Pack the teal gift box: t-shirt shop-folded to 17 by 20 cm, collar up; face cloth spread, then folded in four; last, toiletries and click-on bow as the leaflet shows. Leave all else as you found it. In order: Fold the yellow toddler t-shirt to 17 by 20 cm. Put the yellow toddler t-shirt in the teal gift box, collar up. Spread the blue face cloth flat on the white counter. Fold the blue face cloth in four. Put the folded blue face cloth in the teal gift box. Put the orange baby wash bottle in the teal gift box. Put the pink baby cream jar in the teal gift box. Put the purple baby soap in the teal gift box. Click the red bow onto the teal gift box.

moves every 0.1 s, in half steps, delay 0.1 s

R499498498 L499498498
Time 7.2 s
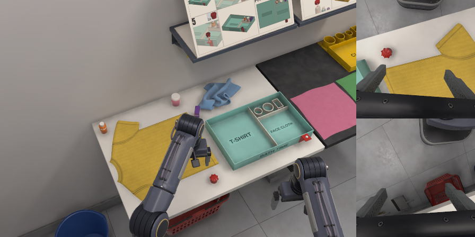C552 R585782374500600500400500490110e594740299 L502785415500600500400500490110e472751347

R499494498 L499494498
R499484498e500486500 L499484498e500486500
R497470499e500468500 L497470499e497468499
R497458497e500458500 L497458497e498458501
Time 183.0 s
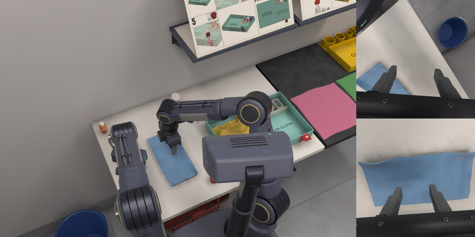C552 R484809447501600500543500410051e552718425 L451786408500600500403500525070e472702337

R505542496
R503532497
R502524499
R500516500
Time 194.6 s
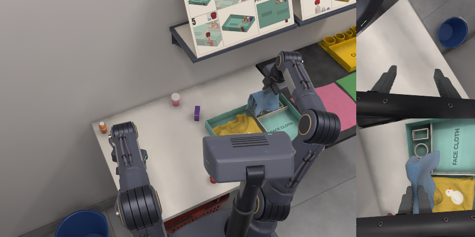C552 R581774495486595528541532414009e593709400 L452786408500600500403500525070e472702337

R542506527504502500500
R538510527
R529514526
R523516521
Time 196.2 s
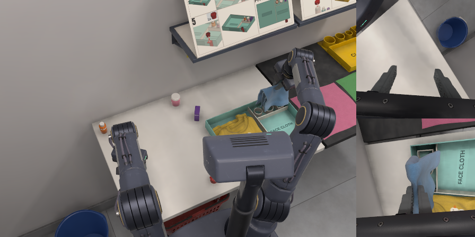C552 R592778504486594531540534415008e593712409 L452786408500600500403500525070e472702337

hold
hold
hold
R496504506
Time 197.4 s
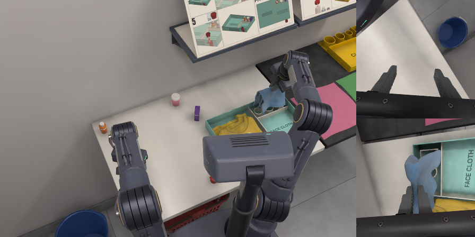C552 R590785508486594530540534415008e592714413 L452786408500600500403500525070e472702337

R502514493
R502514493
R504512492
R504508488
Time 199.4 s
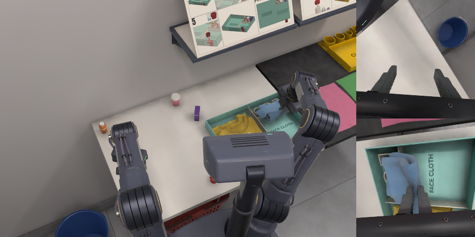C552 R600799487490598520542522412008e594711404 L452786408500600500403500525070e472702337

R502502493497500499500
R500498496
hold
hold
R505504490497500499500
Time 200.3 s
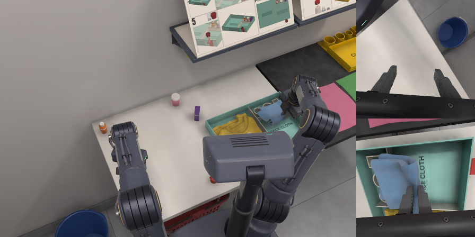C552 R602802483492598516542518411008e595711404 L452786408500600500403500525070e472702337

R509514479494500496500
R511514479493500498500
R510514481493500498500
R508512482494500496500
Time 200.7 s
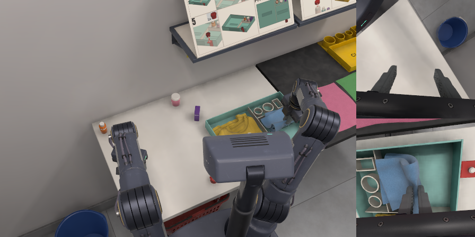C552 R605806479495599511543513410008e595711405 L452786408500600500403500525070e472702337

R508512482494500496500
R508512482495500498500
R506512483495500498500
R506512483495500498500
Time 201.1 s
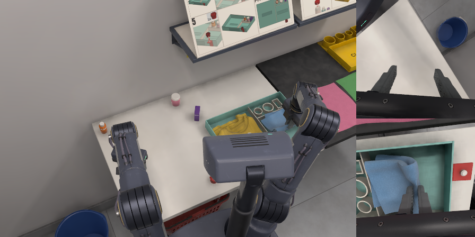C552 R607809476497600507543508410008e595711405 L452786409500600500403500525070e472702337

R506512483495500498500
R507512485495500498500
R505512485495500498500
R505512485494500496500
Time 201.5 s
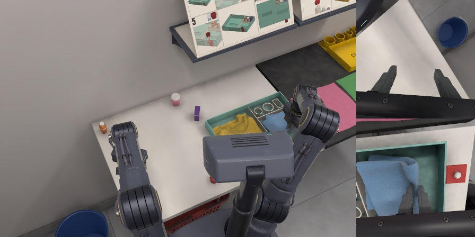C552 R608812473498600503543504410008e595712406 L452786408500600500403500525070e472702337

R505510485494500496500
R503506490
hold
hold
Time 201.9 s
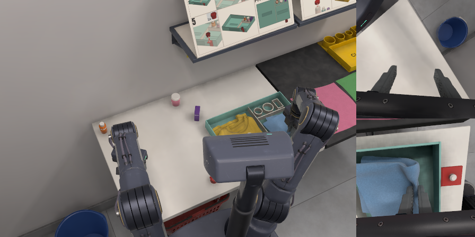C552 R609815471500600500543500410008e595712407 L452786409500600500403500525070e472702337

hold
R500498496500500500516
hold
hold
hold
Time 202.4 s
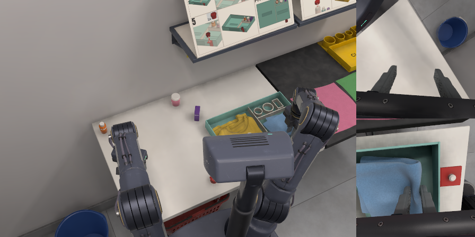C552 R609815470500600500543500410024e595712407 L452786408500600500403500525070e472702337

hold
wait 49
R499494498
R499486498
R499478498
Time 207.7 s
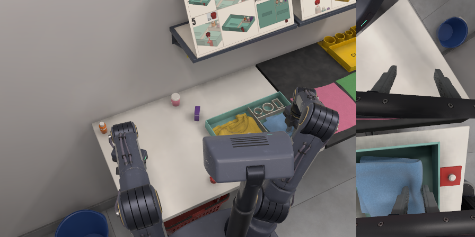C552 R609815470500600500543499410024e595712407 L452786409500600500403500525070e472702337

R501476497
R501468497
R499456498
R496450501501502502509
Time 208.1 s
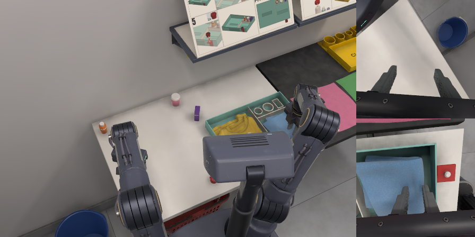C552 R609809471500600500543500410024e595711404 L452786409500600500403500525070e472702337

R495450508503504501500
R492454514505506502516
R490454514505506502500
R489454517503508503505
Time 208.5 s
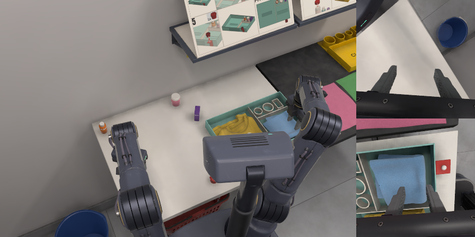C552 R608799473499600502540502408040e594709401 L452786408500600500403500525070e472702337

R486456525505512502500
R484458527506516504505
R483458528506516504500
R486468520505512502500
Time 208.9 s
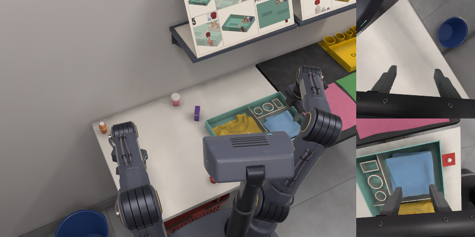C552 R605789478497600505532506405050e594709400 L452786408500600500403500525070e472702337

R493484509503506501500
hold
hold
hold
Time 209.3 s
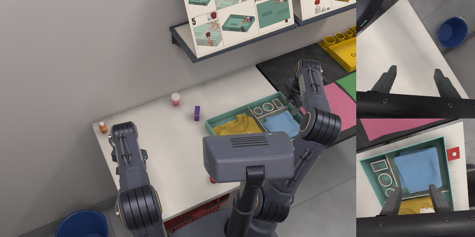C552 R604786481496600508526508404050e594709401 L452786408500600500403500525070e472702337

hold
R469492497500508504500 L487496481500498500500
R437486496497514510500 L474494465500494500500
R421482495498516511500 L469494458500494500500
R423486494498516511500 L475494460500494500500
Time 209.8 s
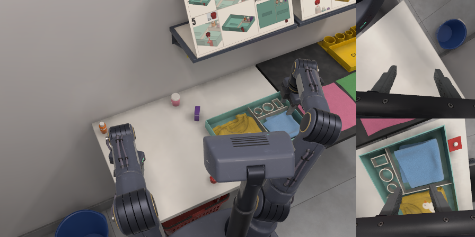C552 R597784481493600507521508403050e594709400 L449785405500600500403500523070e468702333

R421488495497516514500 L475494460500494500500
R421486495497516514503 L475496462499494498500e385540443
R421488495498516511500 L474496465500494500500e381552450
R419488496498516511500 L474494465500494500500e407550458
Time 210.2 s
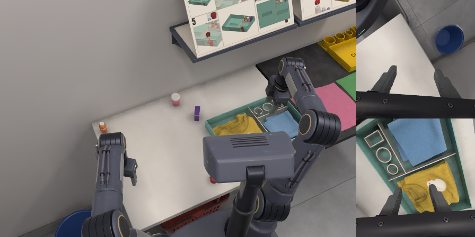C552 R580782480485599506508508401050e593709400 L444784397501600500402501519070e449708321

R421490495497516514500 L479494465500494500500e442540464
R421492495497516514500 L479494467498494501500e460534468
R423492494499516513500 L481494471498496501500
R421492495499516513500 L484494474500496500500
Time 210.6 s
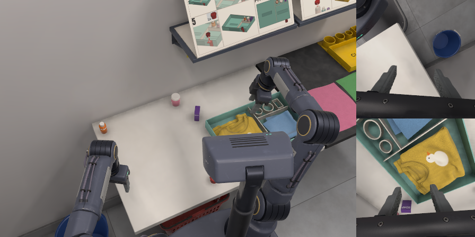C552 R562780480476597506495505400053e592709400 L438783390500600500401500514070e434718312

R419492494497516514500 L484496474500494500500
R423494494496516512500 L485498476500494500500
R419496494498516511500 L485496478500494500500
R418496492499516513503 L489496481500494500500
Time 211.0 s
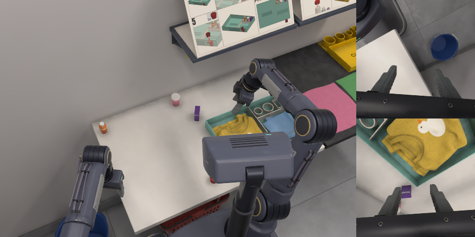C552 R545779479468595508482502402053e590709402 L434782385500600500401500510070e430723307

R418496492500514513500 L490496485
R421498493503510509500 L492498484498498501500
R416500493503508507500 L492498484500498500500
R417500490503508507500 L491498486500496500500
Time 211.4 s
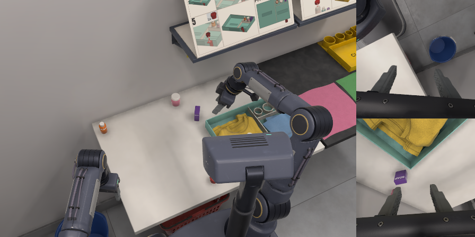C552 R526778477462592511472500404053e588709404 L432782381500600500400500507070e429725303

R415500489503508509500 L491498486
R417502488505506509500 L493496486500498500500
R415504489505506509500 L493496486500498500500e491514488
R412504488503508509500 L493498486
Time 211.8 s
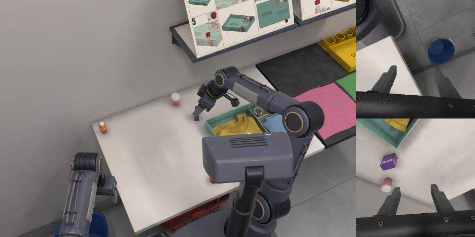C552 R508779476457589516466501406056e583709408 L430782379500600500400500505070e428727301

R412504488503508509500 L493498488501498502500
R417504488503508509503 L494496489501496502500
R415504489503508509500 L494496489
R416506491505508509500 L495498491500498500500
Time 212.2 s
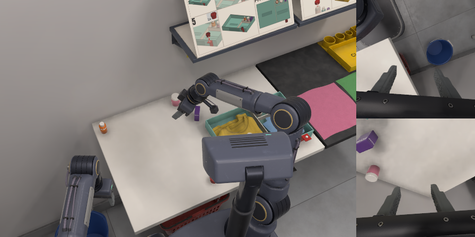C552 R488780473453586521461501408056e575710413 L428781376500600500400500503070e427730298

R414506492505508509500 L497498491500498500500
R416508491503508507500 L497498493500498500500
R418508492503508509500 L498498494500496500500
R419508494503508509500 L498498494
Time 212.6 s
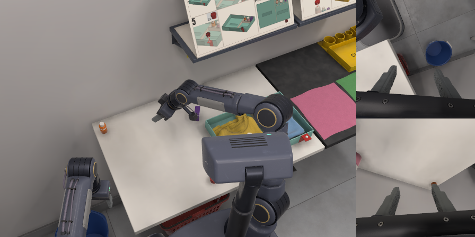C552 R469782471450582526455501411059e562712416 L426781375500600500400500502070e427731297

R418508496503508509500 L500498496500498500500
R421510500505508509500 L501498497500498500500
R425512498505506507500
R423514501
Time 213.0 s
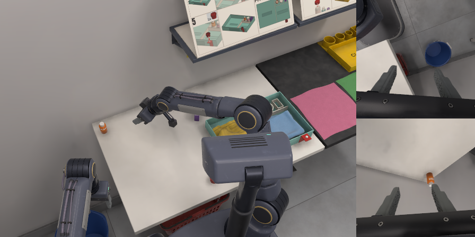C552 R450784471446578531450500414059e548715417 L426781374500600500400500500070e427731296

R424520503501502504500
R427526504501502504500
R426528506503502503500
R426530508504502505500
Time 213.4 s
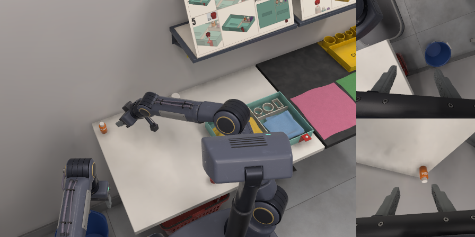C552 R433789471445577533448500415059e533722419 L426781374500600500400500499070e427731296

R428532508
R433530508501502504500
R457520505
hold
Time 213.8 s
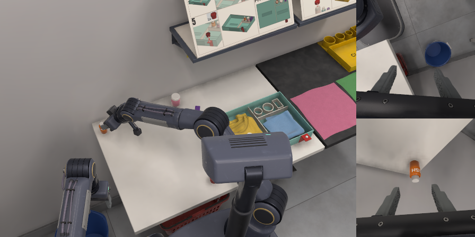C552 R417796473444575535447500415059e518733420 L426781374500600500400500499070e427731296

hold
hold
hold
hold
R504498500
